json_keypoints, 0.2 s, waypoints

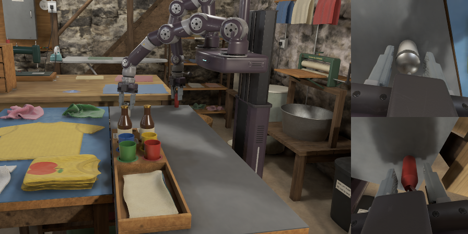R 208 -268 60, -1 0 -100, 51 -86 0, 46. L 512 -97 56, 9 16 -98, 86 -51 0, 52. Base. Camera 616 1566 486, -21 -94 -28, -98 21 3
{"right": {"points": [208.5, -267.8, 180.5, 191.1, -239.5, 60.6, 224.2, -296.0, 60.4]}, "left": {"points": [501.7, -115.8, 173.7, 543.0, -115.1, 55.4, 481.3, -78.8, 55.8]}, "base": [0.0, 0.0, 0.000]}

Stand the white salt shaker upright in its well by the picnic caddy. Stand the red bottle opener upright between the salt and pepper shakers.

{"right": {"points": [207.8, -267.5, 180.5, 190.7, -239.4, 60.6, 223.9, -295.9, 60.5]}, "left": {"points": [501.3, -115.4, 173.8, 542.7, -114.8, 55.7, 480.9, -78.5, 55.9]}, "base": [-0.1, -0.1, 0.000]}
